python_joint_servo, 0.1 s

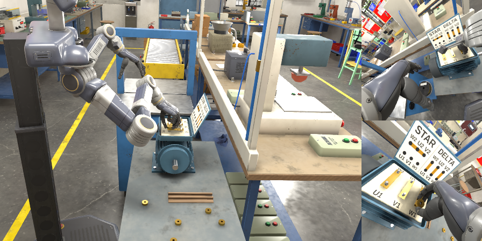R joints 38 59 -86 110 24 -98 79, 478 -128 993, -1 1 -100, 95 -31 -1, 19, tips 15 30 124, 23 65 125, 6 64 125, -10 43 56, -22 42 51. L joints -88 81 51 130 -85 -96 -36, 352 88 1182, 0 0 -100, -100 0 0, 96, tips 15 12 123, 21 -106 124, 4 -106 125, -13 -107 122, -28 -104 102. Torso joints 660. Base. Camera 10 -1350 1631, 36 83 -42, 93 -37 5
right.servo_j([0.655, 1.021, -1.495, 1.914, 0.425, -1.714, 1.372])
right.gripper.move(0.019)
right.move_thumb(0.015, 0.030, 0.124)
right.move_index(0.023, 0.065, 0.125)
right.move_middle(0.006, 0.064, 0.125)
right.move_ring(-0.010, 0.043, 0.056)
right.move_little(-0.022, 0.042, 0.051)
left.servo_j([-1.544, 1.421, 0.887, 2.269, -1.487, -1.681, -0.622])
left.gripper.move(0.096)
left.move_thumb(0.015, 0.012, 0.123)
left.move_index(0.021, -0.106, 0.124)
left.move_middle(0.004, -0.106, 0.125)
left.move_ring(-0.013, -0.107, 0.122)
left.move_little(-0.028, -0.104, 0.102)
torso.move(0.660)
base.move(0.000, 0.000, 0.000)

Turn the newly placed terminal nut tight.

right.servo_j([0.745, 1.041, -1.534, 1.944, 0.483, -1.558, 1.190])
right.gripper.move(0.022)
right.move_thumb(0.014, 0.028, 0.124)
right.move_index(0.024, 0.067, 0.125)
right.move_middle(0.006, 0.065, 0.125)
right.move_little(-0.021, 0.041, 0.051)
left.servo_j([-1.549, 1.418, 0.886, 2.269, -1.488, -1.682, -0.617])
